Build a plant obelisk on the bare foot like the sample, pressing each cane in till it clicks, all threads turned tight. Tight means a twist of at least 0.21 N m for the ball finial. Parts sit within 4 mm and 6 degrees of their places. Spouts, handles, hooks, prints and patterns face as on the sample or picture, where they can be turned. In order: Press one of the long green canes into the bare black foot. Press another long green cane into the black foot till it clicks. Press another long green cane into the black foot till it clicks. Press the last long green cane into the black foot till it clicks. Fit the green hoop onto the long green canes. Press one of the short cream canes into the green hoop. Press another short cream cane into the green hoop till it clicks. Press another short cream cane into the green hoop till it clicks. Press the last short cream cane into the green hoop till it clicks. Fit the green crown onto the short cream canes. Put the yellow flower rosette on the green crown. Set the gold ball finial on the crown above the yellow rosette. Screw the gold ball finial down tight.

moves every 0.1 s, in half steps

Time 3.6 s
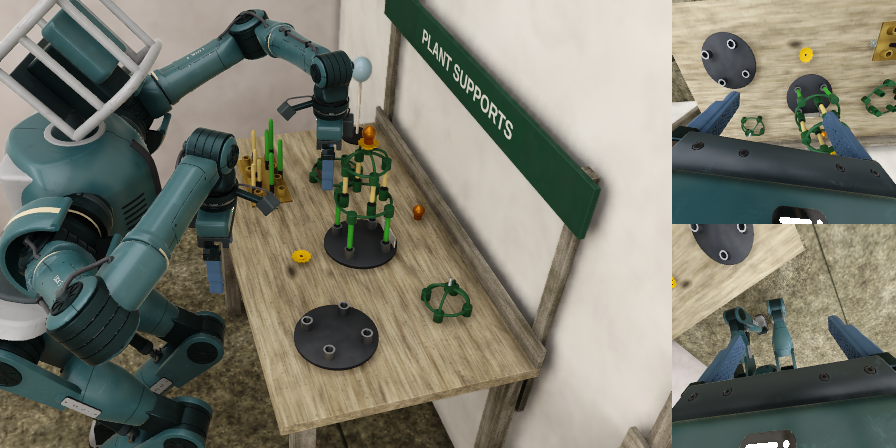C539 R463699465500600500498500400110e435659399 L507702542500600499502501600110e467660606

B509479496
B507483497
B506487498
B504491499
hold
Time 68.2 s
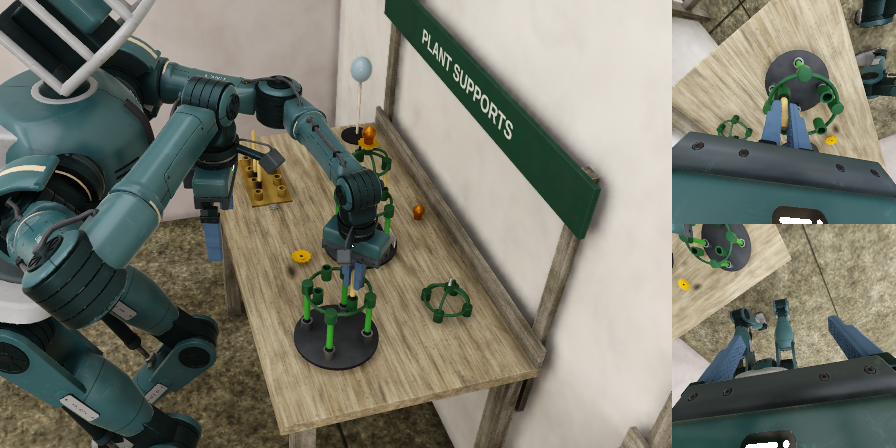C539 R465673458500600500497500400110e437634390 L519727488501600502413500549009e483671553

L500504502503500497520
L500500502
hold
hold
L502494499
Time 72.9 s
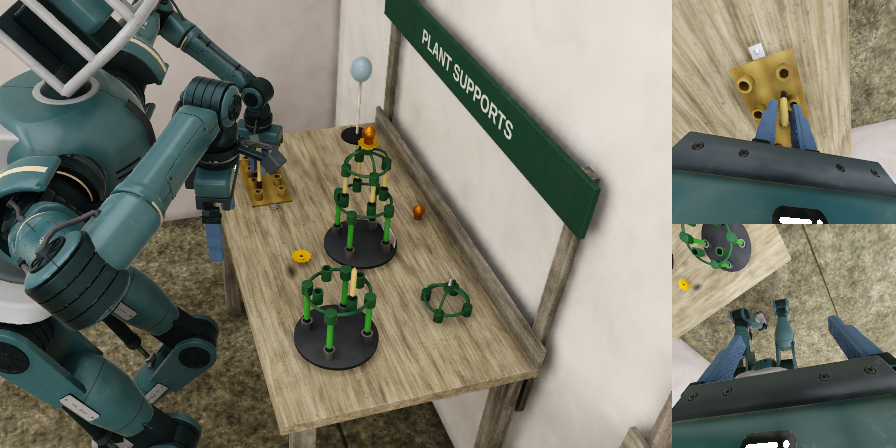C539 R466674458500600500497500400110e437634390 L466760623500600500403500524018e405666644

L500500500
L500498500500500500482
L500500500
hold
hold
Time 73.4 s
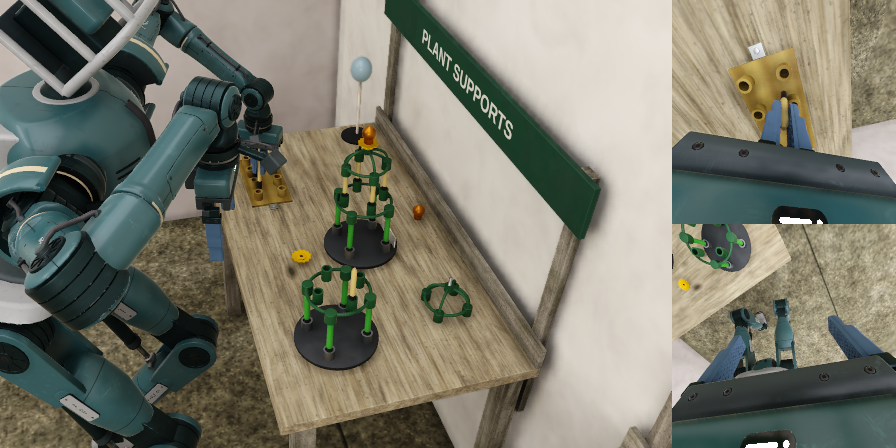C539 R466674458500600500497500400110e437634390 L466760623500600500403500524009e405666644

hold
hold
L501470496
L504438491500502500500e475498502
L511416472500504500500
L514414450500506500500
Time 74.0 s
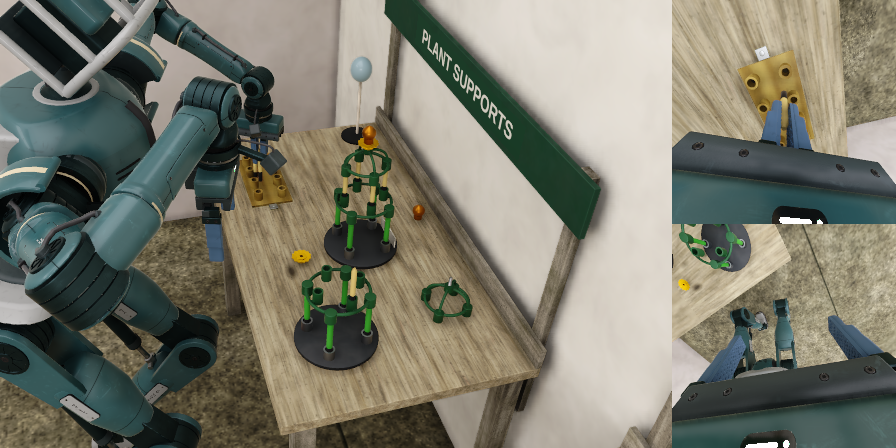C539 R466674458500600500497500400110e437634390 L467749620501600500403501526009e402666644

L521422431500506500500
L527434416500506500500
L529448408500506502500
L530456402
L531462400500504500500
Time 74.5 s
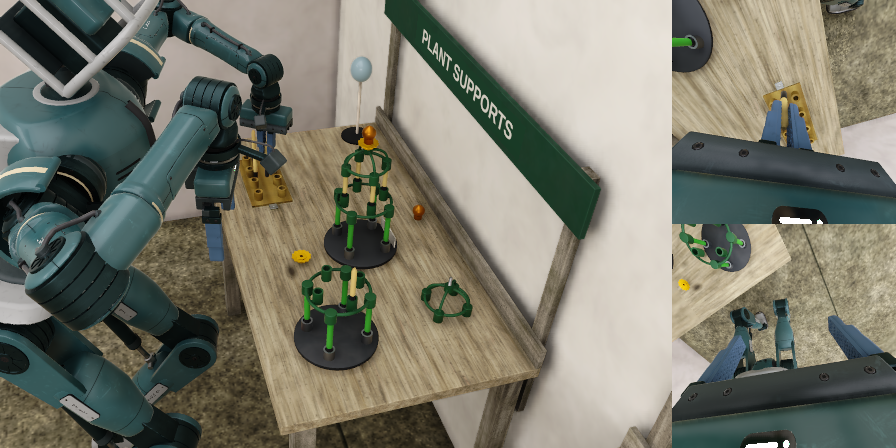C539 R466674458500600500497500400110e437634390 L473733599500600500405500530009e414668644

L531466399500506500500e603504484
L532470397500506500500
L534474397500506500500
L532478397500506500500
L532478397498506500500
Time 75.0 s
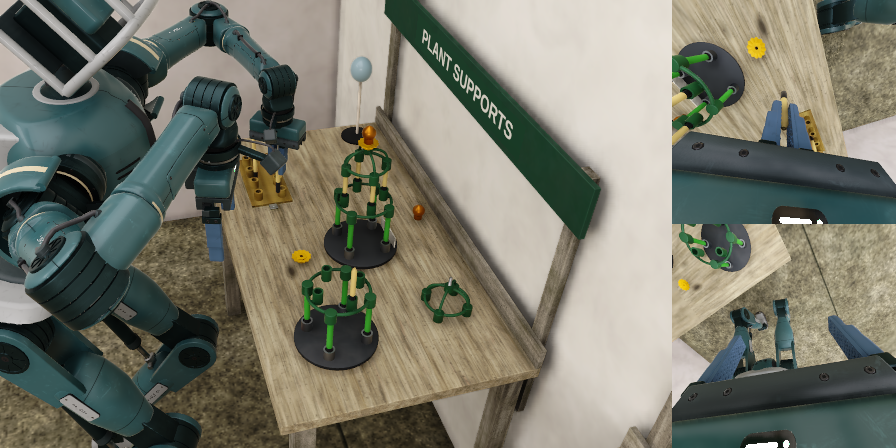C539 R466674458500600500497500400110e437634390 L481725572500600501406499535009e442669636

L532480395498506500500e602496437
L534482395500506500500e598494429
L532484395500506498500e592492420
L533486393499506498500e583492413
L532488395498506500500
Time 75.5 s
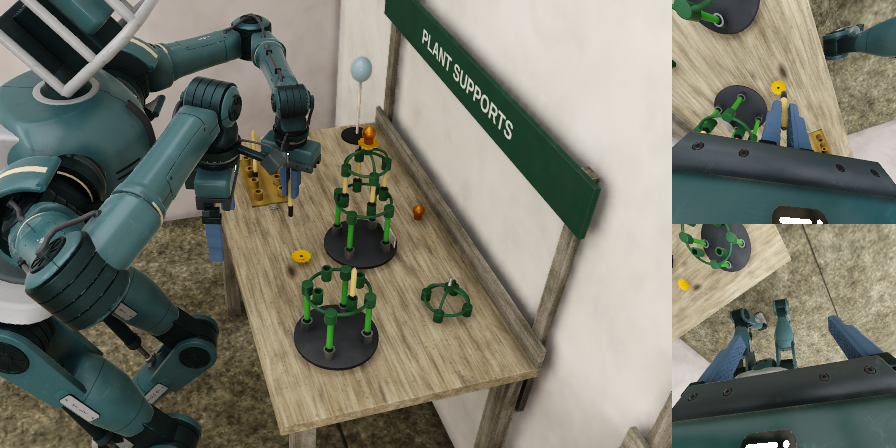C539 R466674458500600500497500400110e437634390 L489721545500600500408500540009e466668616

L532488395
L532490395500506500500
L533492393500506498500
L532494395499506498500
L535494393498506500500
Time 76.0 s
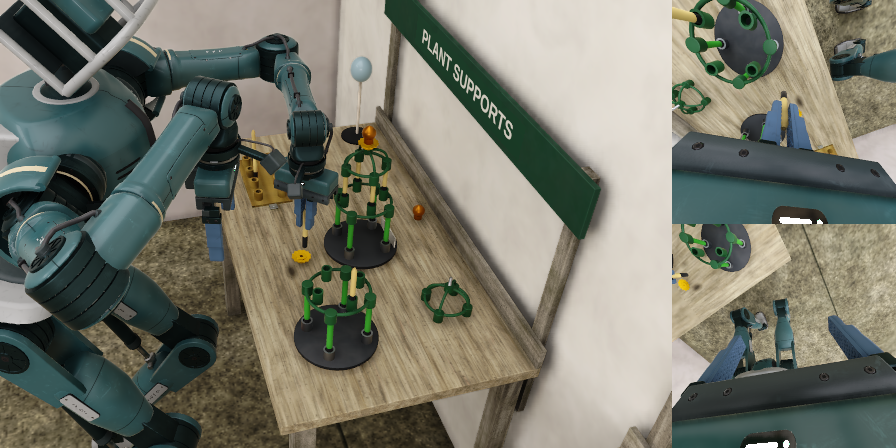C539 R466674458500600500497500400110e437634390 L497718517500600501410499544009e480667590

L534498395498506500500e526494395
L531502399500506500500e517494397
L524508417e508498416
L518514443499504498500
L511512472499502498500
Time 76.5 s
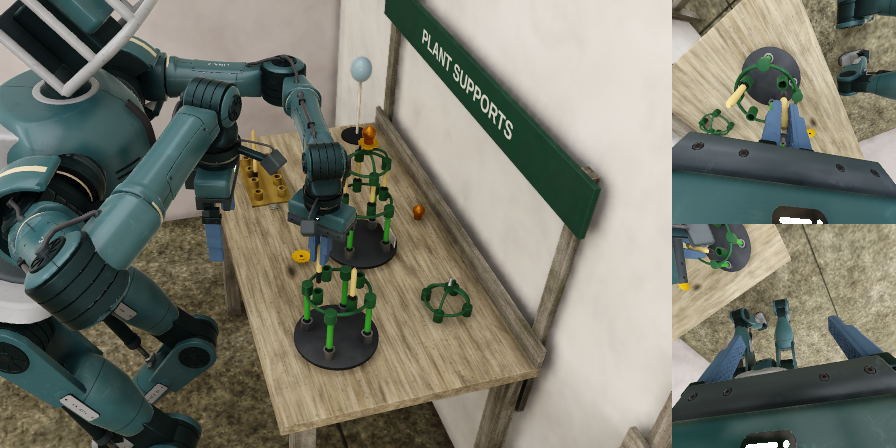C539 R466674457500600500497500400110e437634390 L504719494499600500413499548009e484667566

L504506491
hold
hold
hold
L496506501498500500500
L491514502
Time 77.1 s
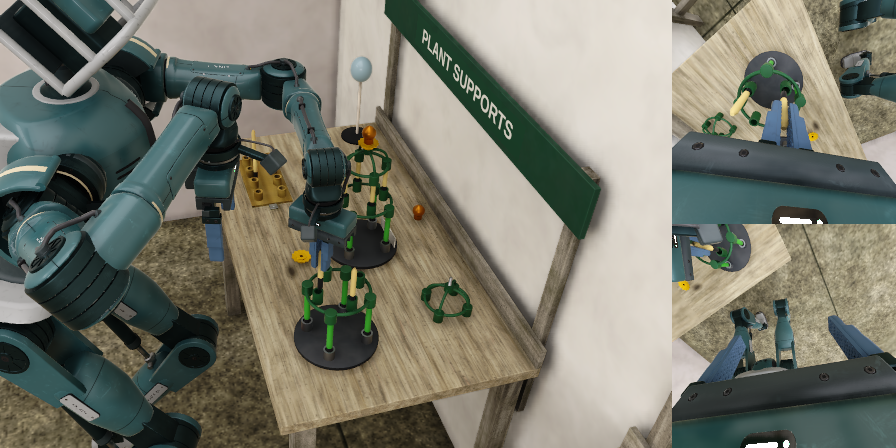C539 R466674458500600500497500400110e437634390 L504721493500600499413500549009e484667565

L494524501
L498532501
L500536500
L500538500
L500536500
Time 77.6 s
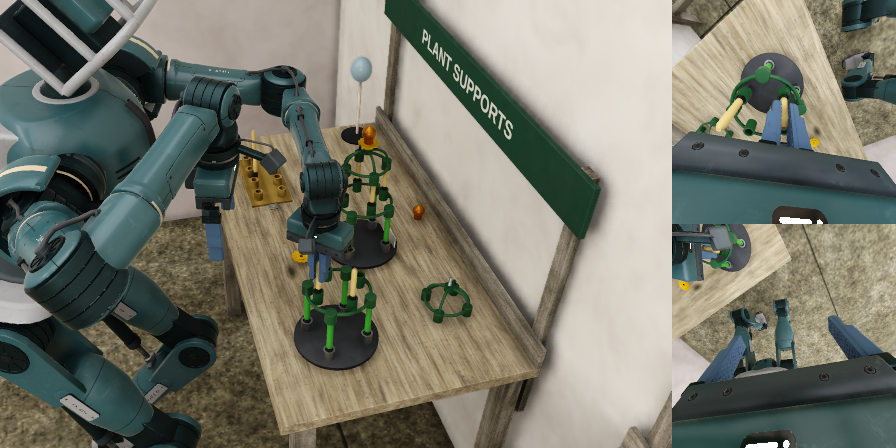C539 R466673458500600500497500400110e437634390 L503727493500600499413501549009e484672566

L498540500
L500540500
hold
L500536502
L500534502
hold
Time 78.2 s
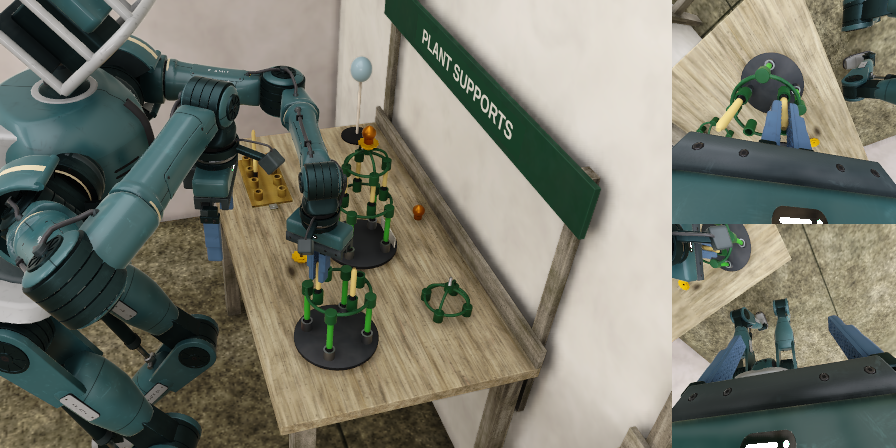C539 R465674458500600500497500400110e437634390 L503727493501600499413501549009e484672565

hold
L500516502
L500502502500500502520
L500498500
L500496500
hold
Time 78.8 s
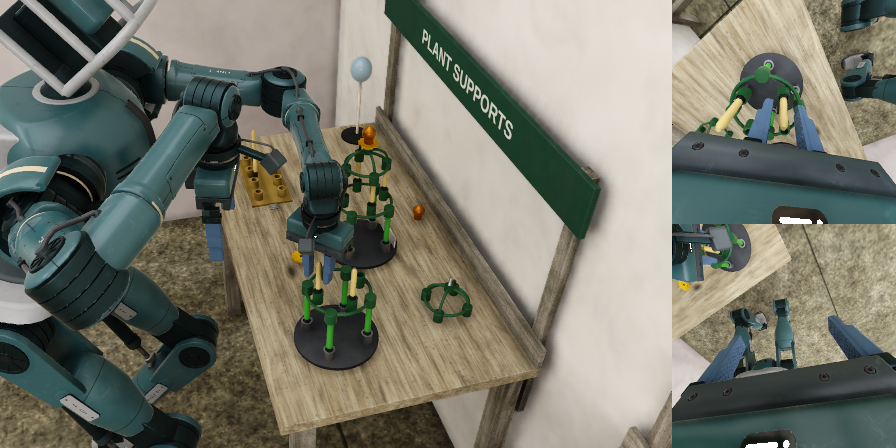C539 R466673458500600500497500400110e437634390 L503727493500600499413500549029e484672566

L500494500
L500470500
L499442504
L493436527
L484448556
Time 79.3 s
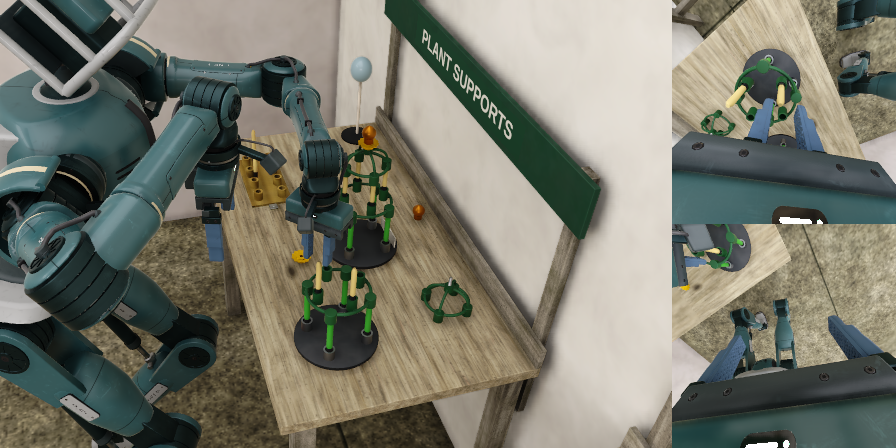C539 R466674457500600500497500400110e437634390 L502717496500600499413500549029e484668568

L476474583e492486584
L470496598e484496599
L468512605e476506605
L468518605e468508603
L468520603e461508601
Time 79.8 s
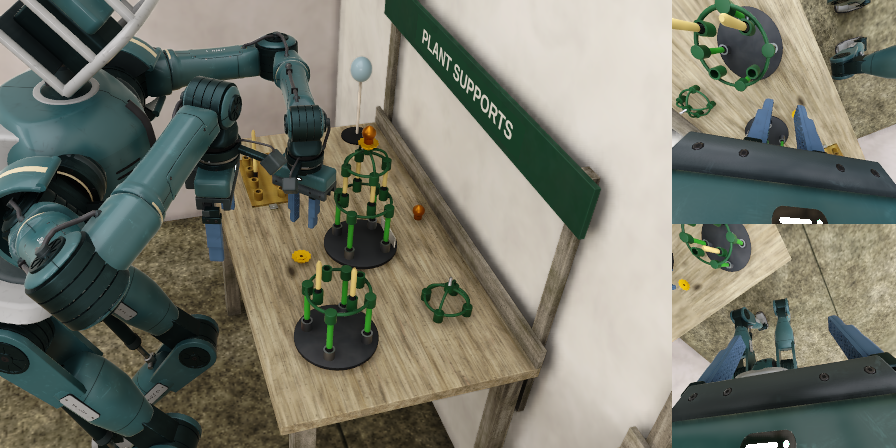C539 R466674458500600500497500400110e437634390 L495717522500600499413501549029e479667593

Re500502498 L468520603e453512600
L468520605
L468520605
L468522605
L470522604
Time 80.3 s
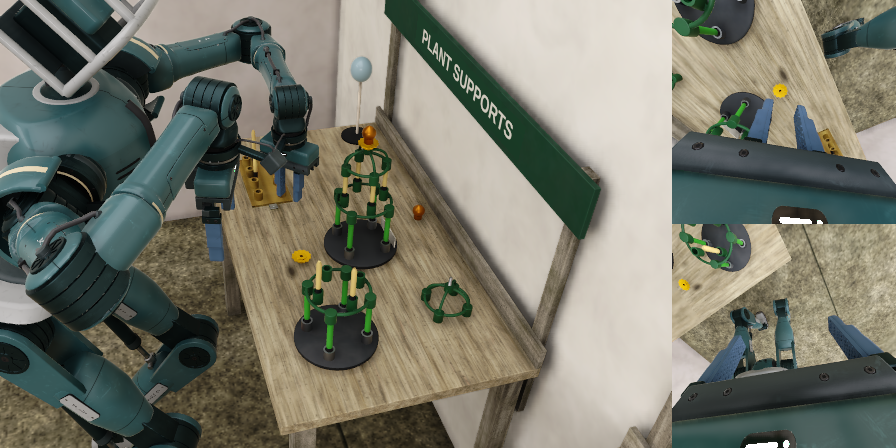C539 R466674458500600500497500400110e437634390 L487722549501600499413501549029e464670618

L469522601
L468522603
L468524603
L469524601
L469524601
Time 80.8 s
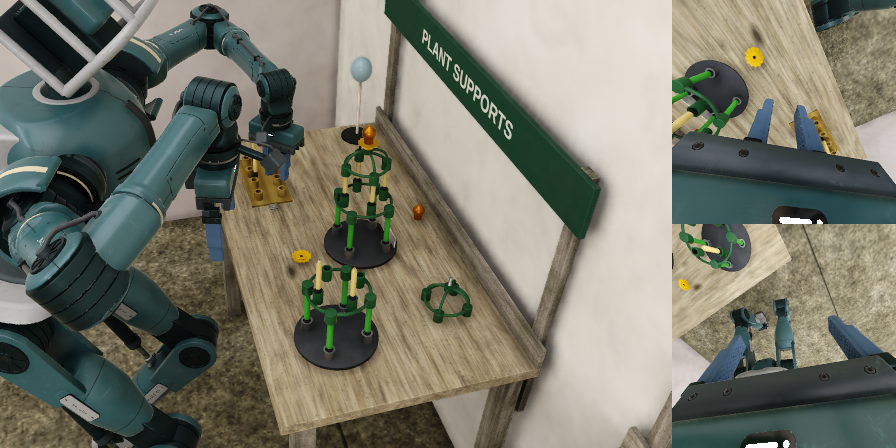C539 R466674458500600500497500400110e437634390 L479728576501600499413501549029e439671637

L471524602
L469526601
L468526603
L468526603
L469528601
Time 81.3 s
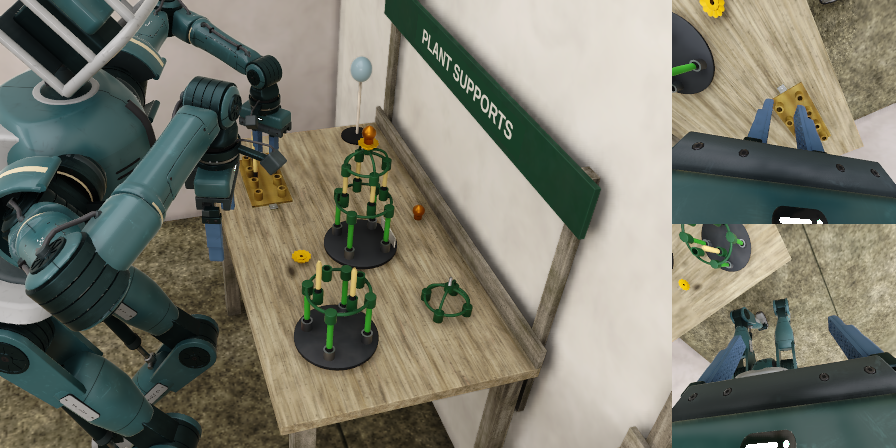C539 R466674458500600500497500400110e437634390 L472735603501600499413501549029e412667644

L471528602
L471530602e435490498
L470532598
L473534592
L477534575
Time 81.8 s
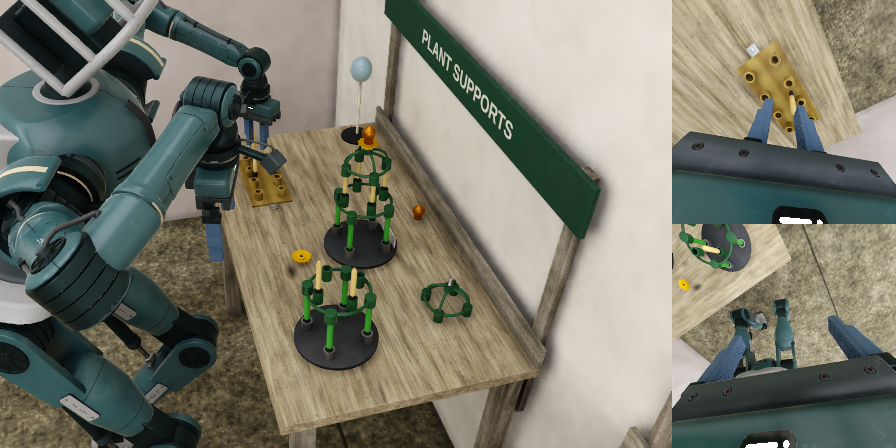C539 R466674458500600500497500400110e438634390 L465743628501600500413501549029e395664643

L485530554
L491518527
hold
L500500500
hold
L500504500
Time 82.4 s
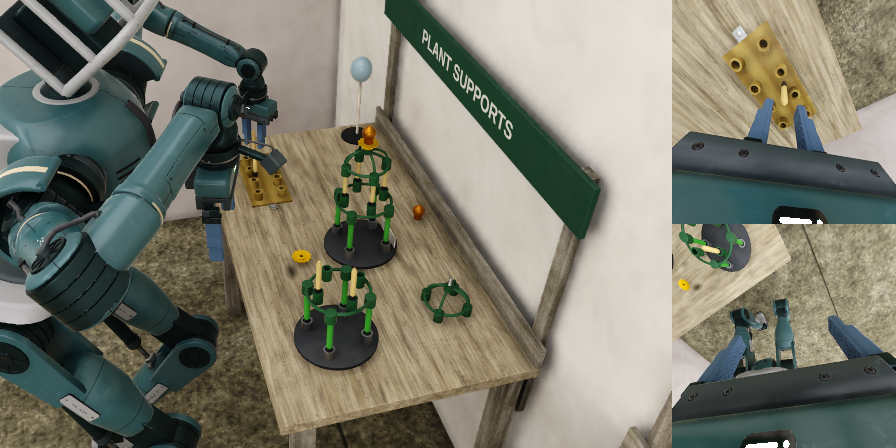C539 R466674458500600500497500400110e438634390 L463746633501600500413501549029e394663643

L500518500
L500536500
L500548500
L500550500500500500489
L500544500
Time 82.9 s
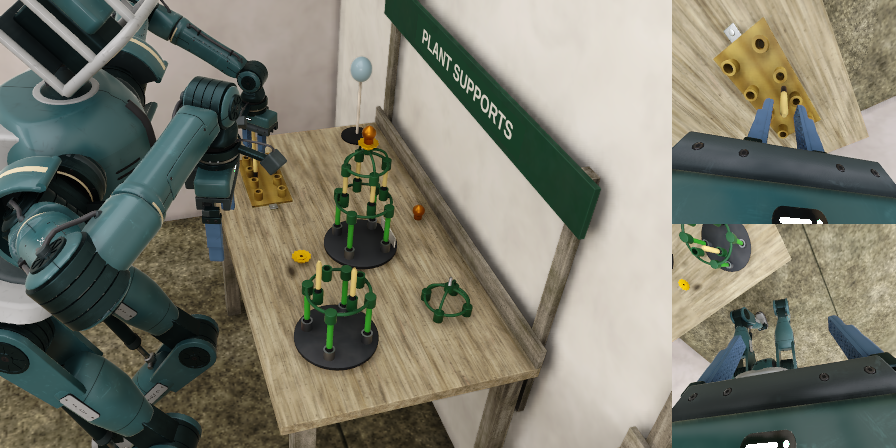C539 R466674458500600500497500400110e438634390 L463755633500600500413500549027e398664644

L500534500
L500520500
hold
hold
L500500500500500500482
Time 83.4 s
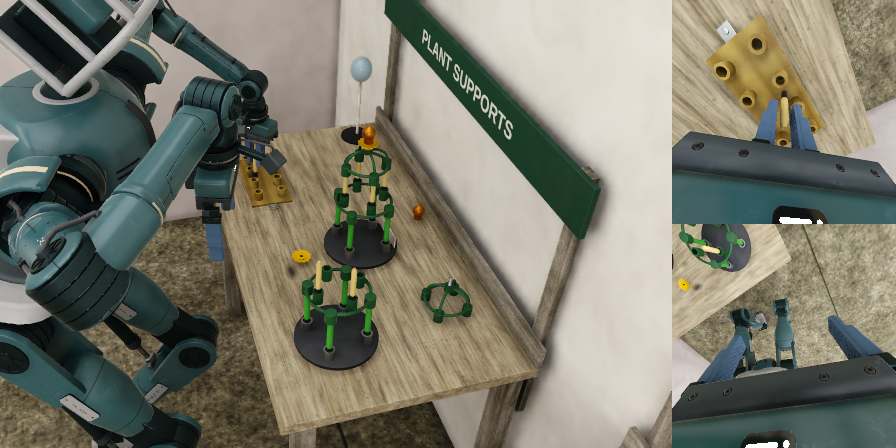C539 R466674458500600500497500400110e438634390 L463760633501600500413501549018e400665644

hold
hold
hold
hold
hold
L501468496
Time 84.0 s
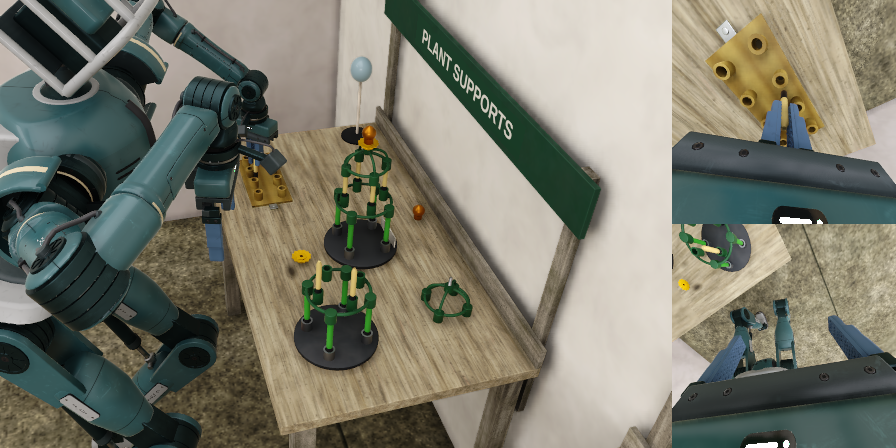C539 R466674458500600500497500400110e438634390 L463760633501600500413501549009e400665644

L504434491
L515414471
L525414449e500508500
L537424427
L541436415
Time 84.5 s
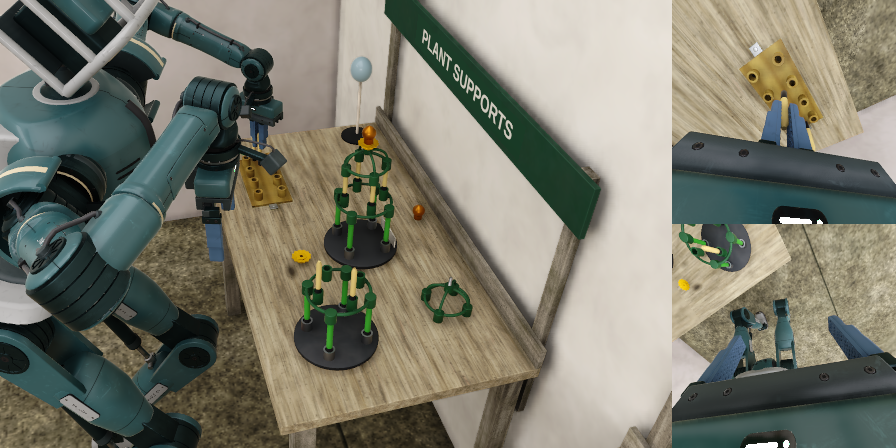C539 R466674458500600500497500400110e438634390 L468741623501600500413501549009e398665644

L545448408
L548456405
L549462401
L550466399500500500500
L550472399
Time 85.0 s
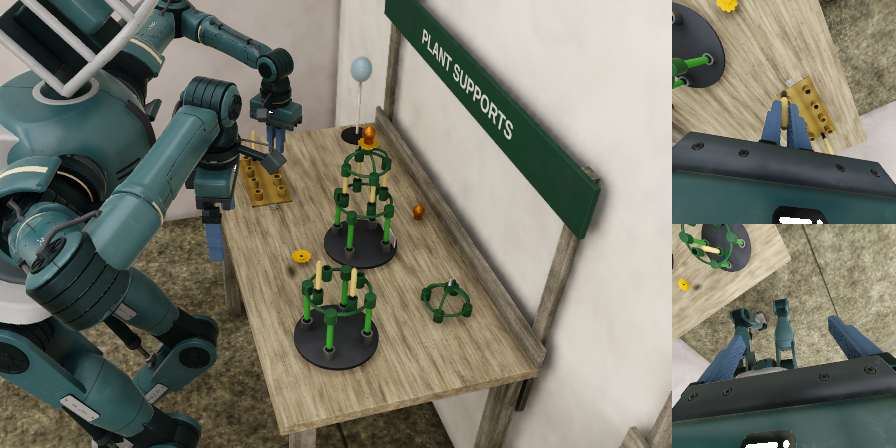C539 R466674458500600500497500400110e438634390 L480729598500600500413500549009e419668643

L550476399e612504472
L550478399500500500500
L550478399
L550482397
L550482397
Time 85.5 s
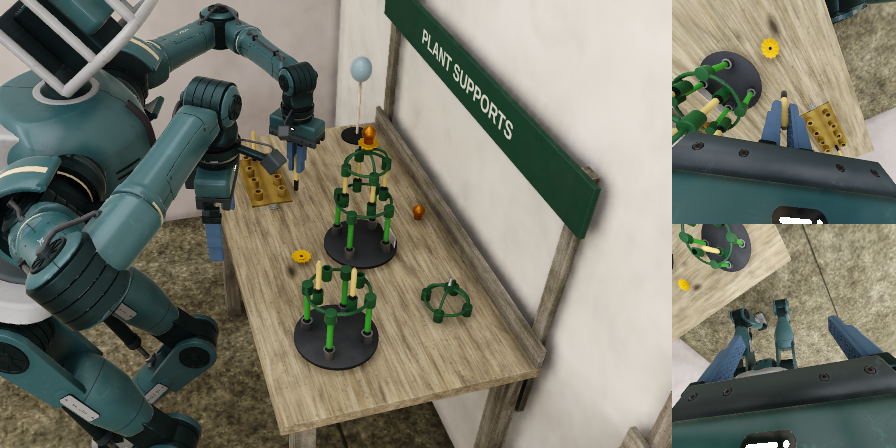C539 R466674458500600500497500400110e438634390 L492723572500600500413500549009e448669632

L550484397
L550486397
L552488397e580492417
L553488396e573490411
L551490395e567488405
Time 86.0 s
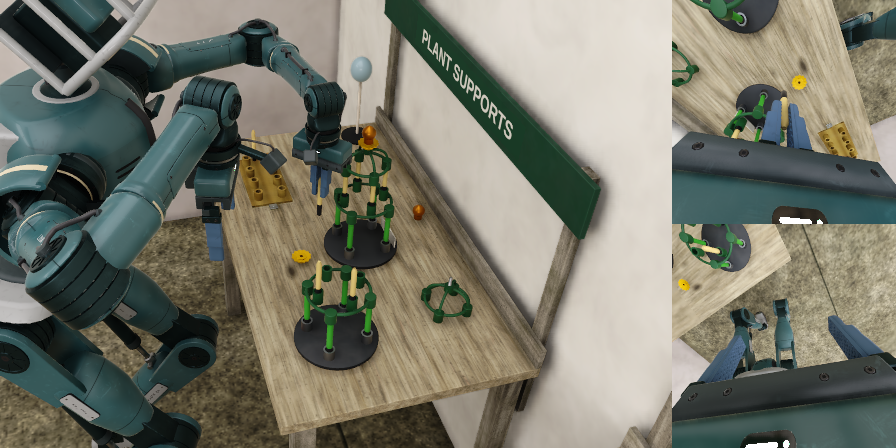C539 R466673458500600500497500400110e438634390 L505719545499600500413499548009e470668611

L550492397e557496403
L551492395e550496397
L551496395e543494391
L550500397e533496391
L549502401
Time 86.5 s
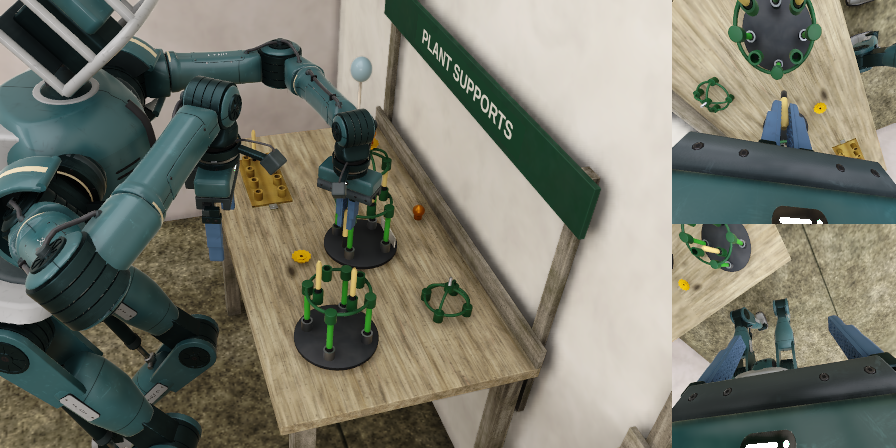C539 R466674458500600500497500400110e438634390 L517718517499600500413499548009e482667583

L541508419
L531514442500500498500
L517514471
hold
hold
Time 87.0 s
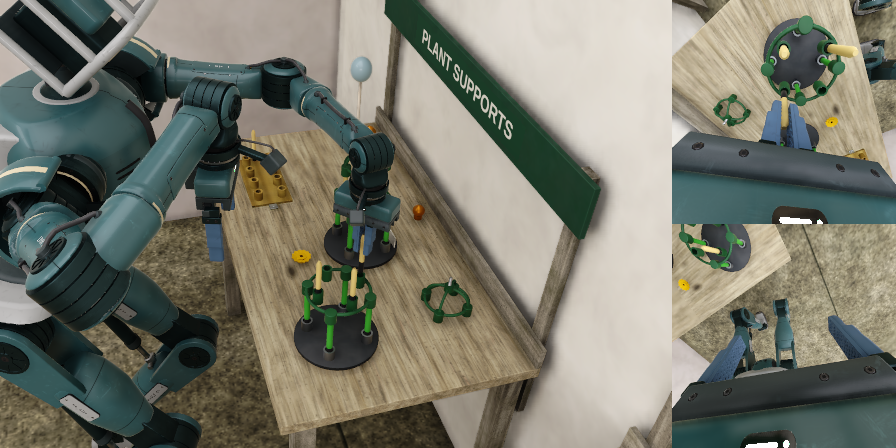C539 R466674458500600500497500400110e438634390 L524720504500600501413500548009e484668568

hold
L500500500
hold
L500502500
L498508501
L497518503498500500500
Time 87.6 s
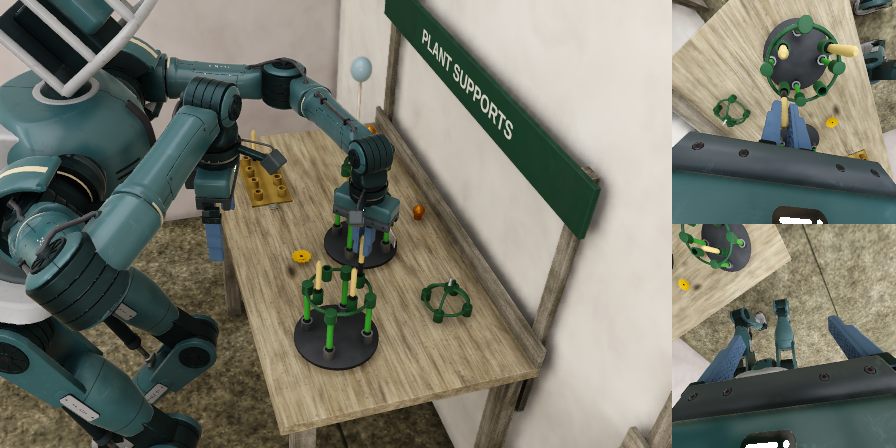C539 R466674458500600500497500400110e438634390 L523721504500600500413500549009e484669568

L500528502
L502534500
L500538498
L498538500
L500534500
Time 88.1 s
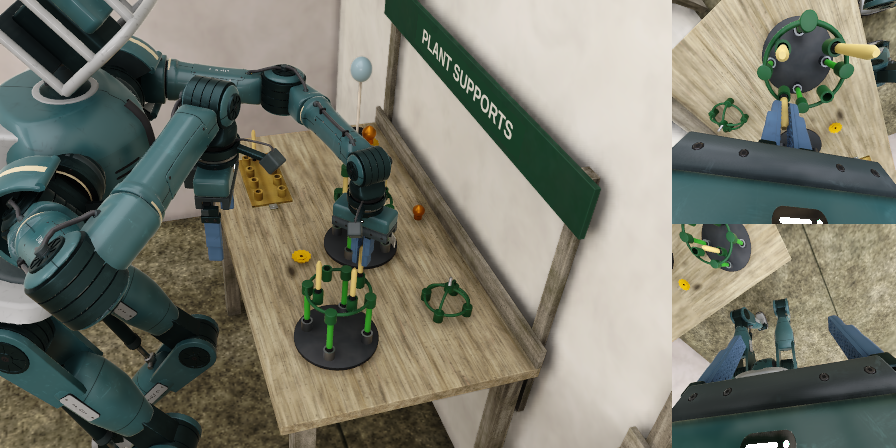C539 R466673458500600500497500400110e438634390 L523728505501600499412501548009e484673569

L500540500
L500542500
L498540500
L498538500
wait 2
L500520500
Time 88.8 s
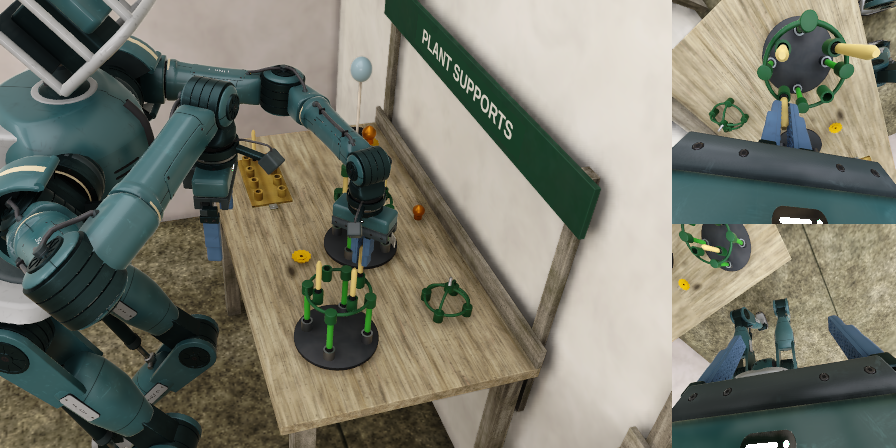C539 R465674458500600500497500400110e438634390 L523728505501600500412501548009e484673568

L500504500501500502519
L500502500
L498500500500500500500
hold
L500498500
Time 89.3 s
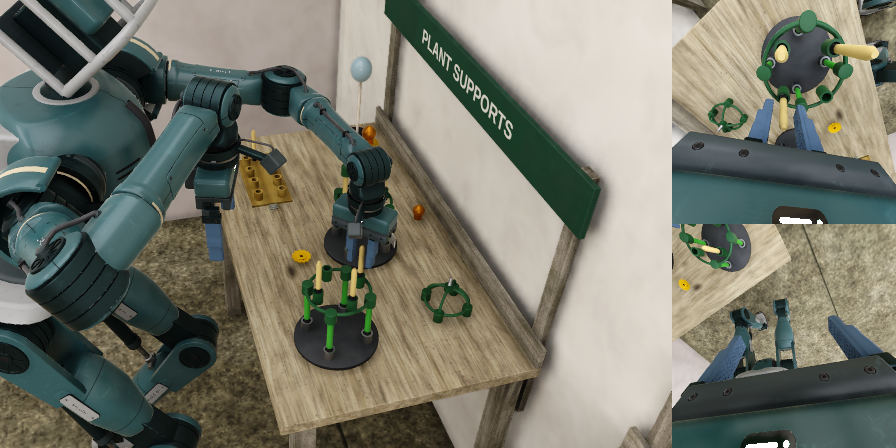C539 R466673458500600500497500400110e437634390 L523728504500600500412500548028e484673569

hold
L500494500
L500468500
L499438504
L492422523
L480426549e495462554
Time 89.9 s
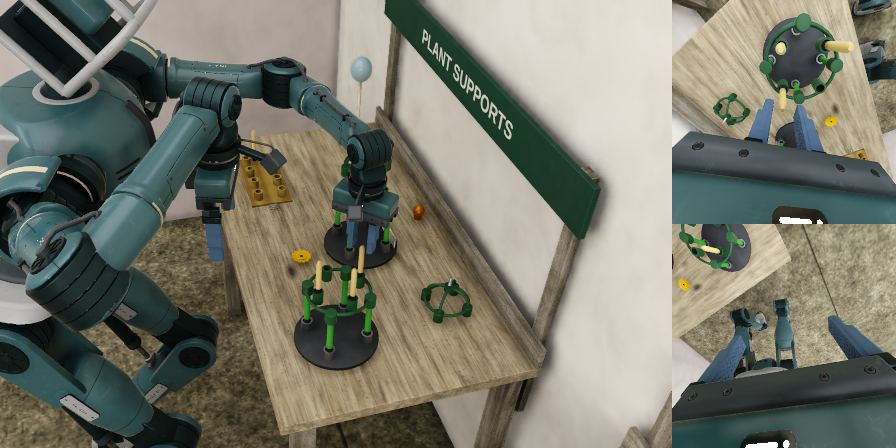C539 R466674457500600500497500400110e438634390 L523717506500600500413500548028e484668571

L467450576e490476584
L458478597e478490606
L455500606
L455510608
L453512606
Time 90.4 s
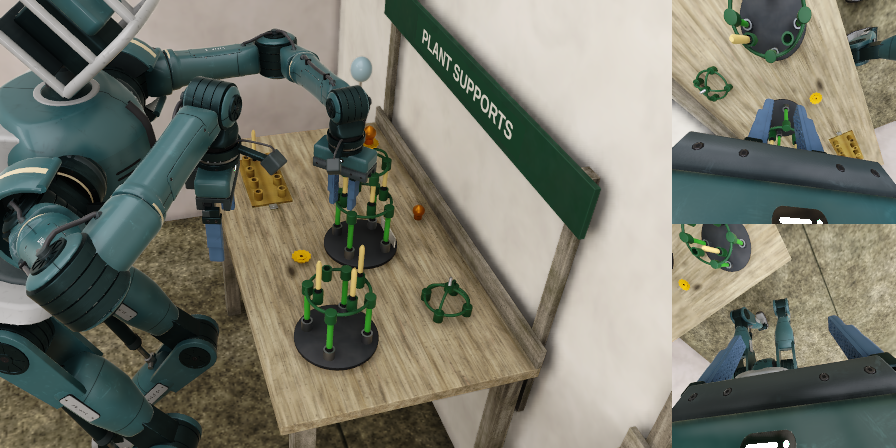C539 R466674458500600500497500400110e437635390 L513711530501600499413501548028e478666596

L453518608
L453520606
L455520606e430508590
L454522604e423502586
L453524606
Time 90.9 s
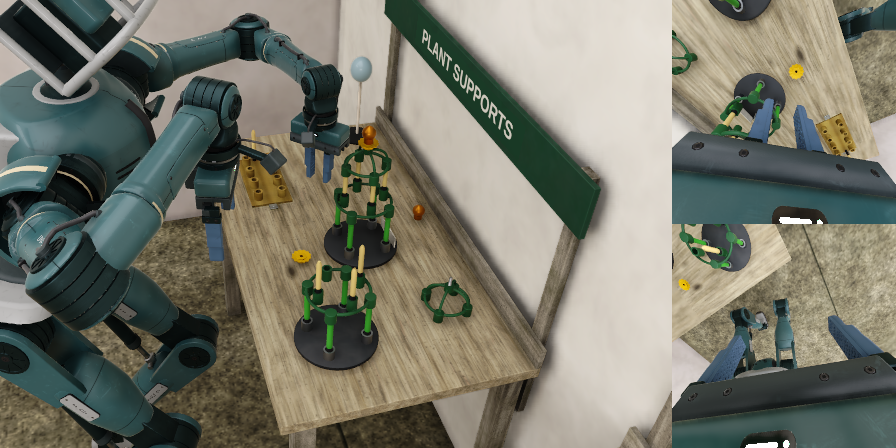C539 R466674458500600500497500400110e437634390 L501716558501600500412501548028e461668621

L454524604
L456524604
L456526602
L456526604
L456526604
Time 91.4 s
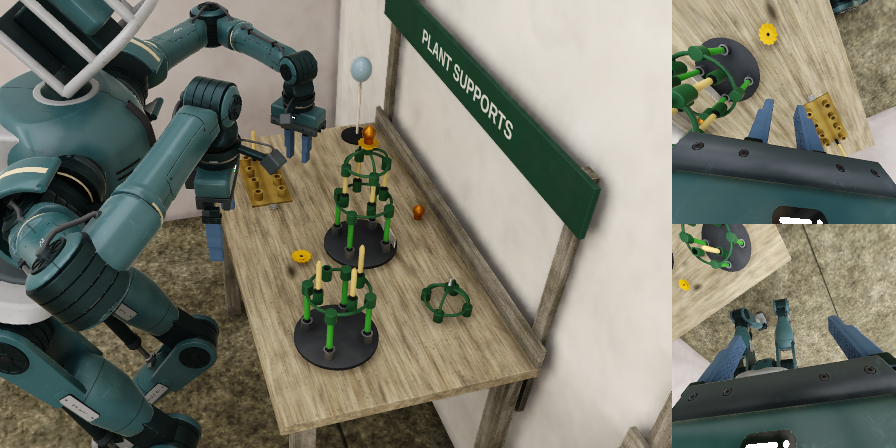C539 R466674458500600500497500400110e437635390 L490722585501600500412501548028e437670638

L454526602
L454528602500500502500
L456530602
L456530604
L456530602
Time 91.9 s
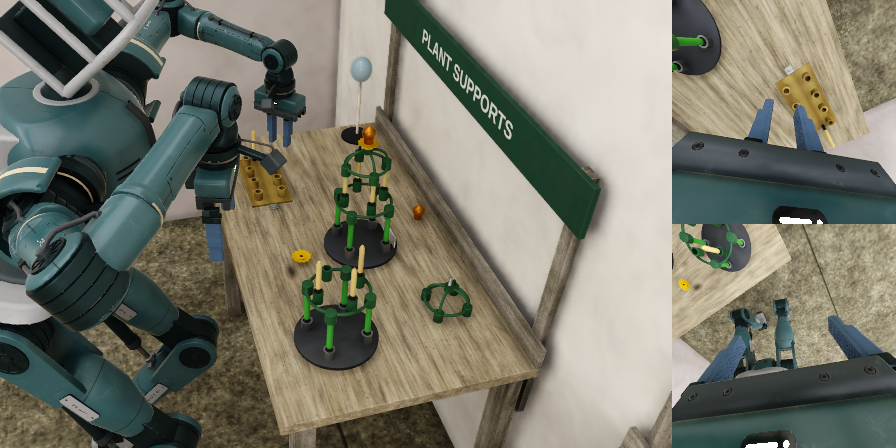C539 R466674458500600500497500400110e437635390 L479730612500600499412500548028e411667644

L456530602
L456532602
L456532602
L457534601e456496495
L457536599
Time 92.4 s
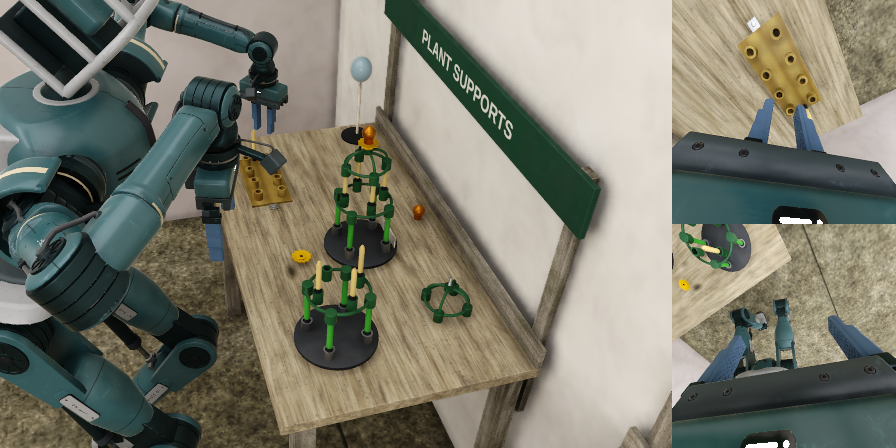C539 R466674458500600500497500400110e437634390 L468738639500600500412500548028e395663643

L460538595
L467538576
L476532554
L489520528
hold
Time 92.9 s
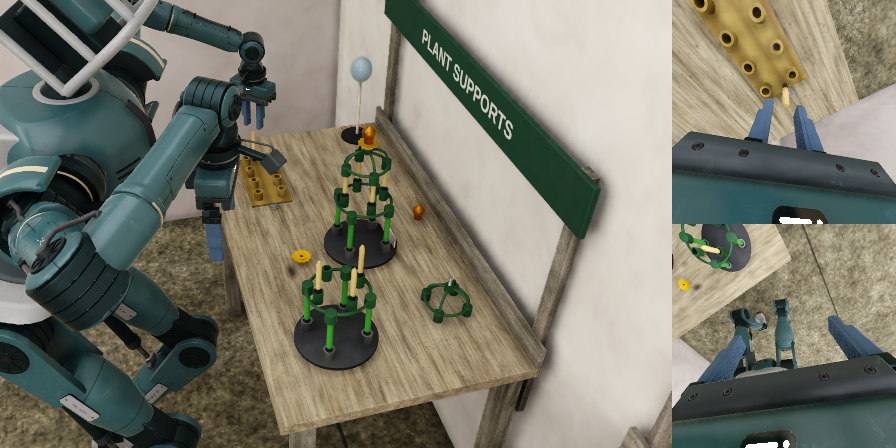C539 R466674458500600500497500400110e438634390 L461746656500600500412500548028e392663643

hold
hold
hold
L498518500
L498536501
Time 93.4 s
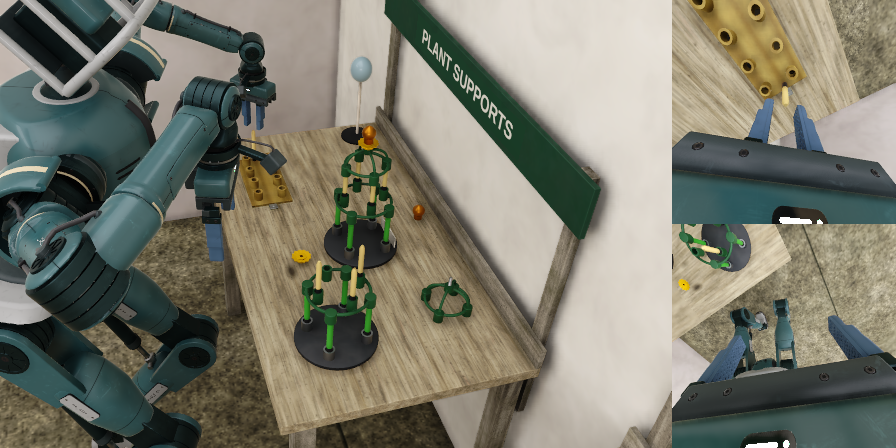C539 R466674458500600500497500400110e438634390 L461747656500600500413500548028e393663643

L497548503
L500548502500500500489
L500544500
L500534500
L500520500
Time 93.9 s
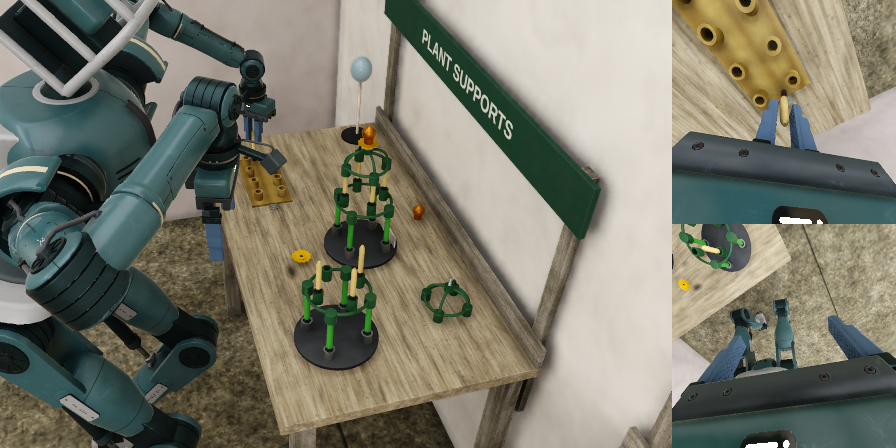C539 R466674458500600500497500400110e438634390 L460759657500600500413500548017e398664644

hold
hold
L500498500500500498483
hold
L500500500
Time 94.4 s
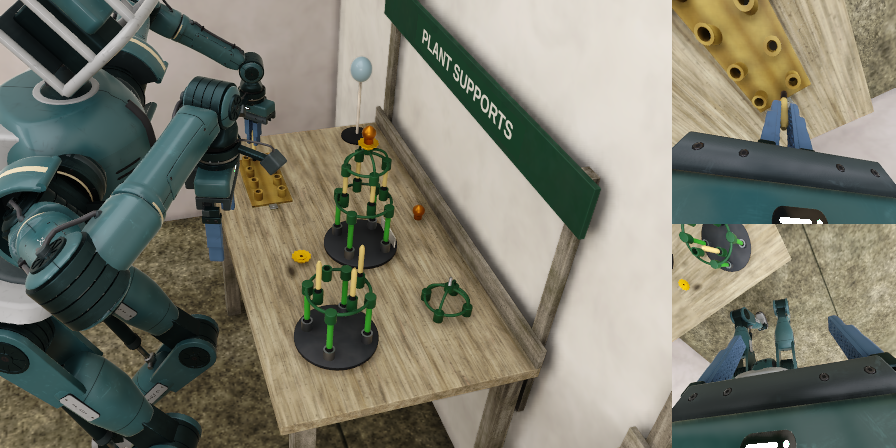C539 R466674458500600500497500400110e438634390 L460760657501600500413500548010e398664644

hold
hold
hold
L501468496
L505436489
L512414468
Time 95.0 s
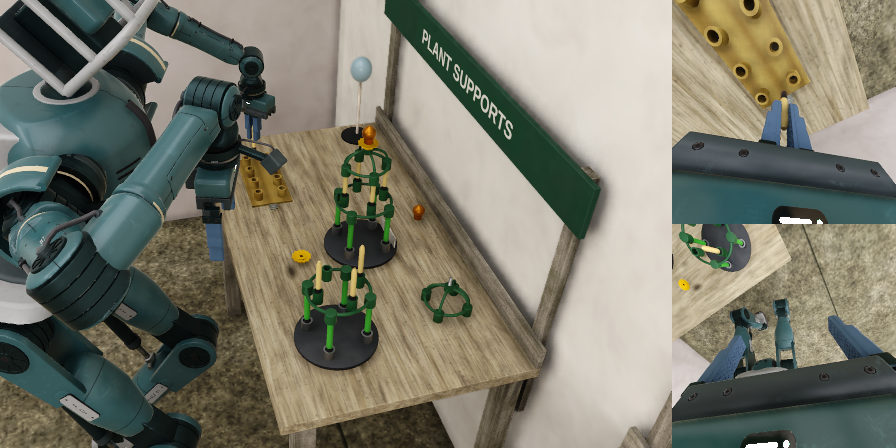C539 R466674458500600500497500400110e438634390 L461754656501600500412501548009e395663643

L518414443e474500496
L525424422
L531438409
L533450401
L536456398
